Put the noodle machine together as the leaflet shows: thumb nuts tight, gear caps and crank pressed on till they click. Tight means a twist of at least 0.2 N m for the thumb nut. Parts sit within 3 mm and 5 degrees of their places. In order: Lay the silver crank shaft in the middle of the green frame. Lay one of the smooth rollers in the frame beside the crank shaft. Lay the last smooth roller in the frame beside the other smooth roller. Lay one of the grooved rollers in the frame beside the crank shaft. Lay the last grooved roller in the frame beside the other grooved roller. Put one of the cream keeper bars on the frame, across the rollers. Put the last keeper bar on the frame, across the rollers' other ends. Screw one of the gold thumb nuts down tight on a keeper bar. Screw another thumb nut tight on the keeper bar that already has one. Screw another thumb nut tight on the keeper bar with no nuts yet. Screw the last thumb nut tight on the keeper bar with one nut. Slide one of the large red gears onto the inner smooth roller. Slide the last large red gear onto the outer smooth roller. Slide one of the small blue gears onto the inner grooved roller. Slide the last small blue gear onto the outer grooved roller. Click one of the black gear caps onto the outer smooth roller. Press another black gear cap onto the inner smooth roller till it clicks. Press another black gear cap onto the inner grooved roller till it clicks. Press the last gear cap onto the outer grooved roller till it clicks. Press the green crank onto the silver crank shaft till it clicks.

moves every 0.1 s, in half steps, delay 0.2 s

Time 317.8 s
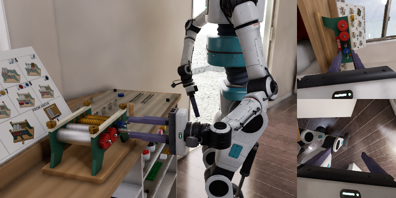C517 R570642627527594481512516598128e571519681 L485583445406507534493400501043e601562475

L532498524500508464500
L525496531502510465500
L517494536504510466500
L512494542505510465500
L506492548503510463500
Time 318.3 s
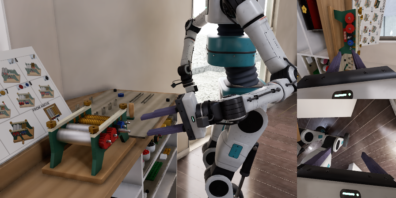C517 R570642627527594481512516598128e571519681 L494582449415535539463407503043e612554467

L501492552502510465500
L496492555502512465500
L491490559502512465500
L483490564499510466500
L478490568495510465500
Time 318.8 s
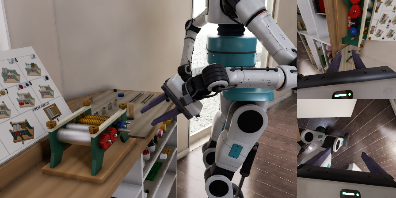C517 R570642627527594481512516598128e571519681 L495580465438562548432427507043e609543447

L469492571489508466500
L461496568487506469500
L461498558485502473500
L460502548484498477500
L459504542483496482500
